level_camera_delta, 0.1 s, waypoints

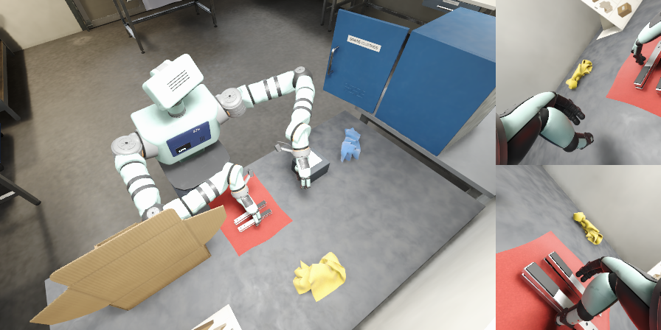R -49 894 434, 0 100 -1, 54 0 -84, 64, tips 12 1 105, 18 77 106, 3 78 106. L 145 813 526, -1 100 -1, -28 0 96, 24, tips 12 -21 104, 18 -57 105, 4 -57 105. Base. Camera 925, -6 79 61, 100 7 0

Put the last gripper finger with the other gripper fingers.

R501511500500502500501t500500500i500501500m500499500 L499500500500499500499t500501500i500501500m500500500 B500500500
